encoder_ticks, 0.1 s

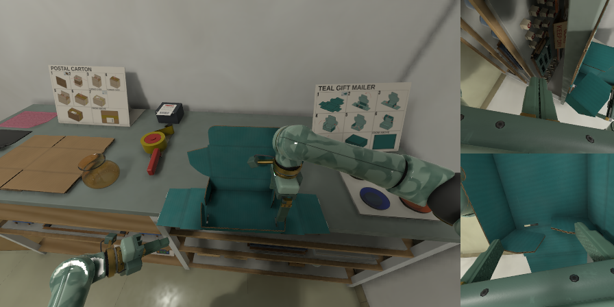R joints 77 29 -82 100 117 -114 14, 437 -107 931, -11 1 -99, 99 6 -11, 106. L joints -20 4 23 111 100 -85 32, 331 234 804, 56 -69 -46, 29 -35 89, 0. Torso joints 349. Base. Head 5 43. Camera 144 7 1391, 72 6 -69, 9 -100 0
2926,2380,1118,3185,3379,749,2203,106,1821,2097,2307,3309,3190,1079,2414,0,349,0,0,2048,2106,2541

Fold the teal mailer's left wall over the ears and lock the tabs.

2923,2380,1116,3177,3384,748,2200,107,1822,2097,2306,3308,3185,1080,2415,5,349,0,0,2048,2106,2541
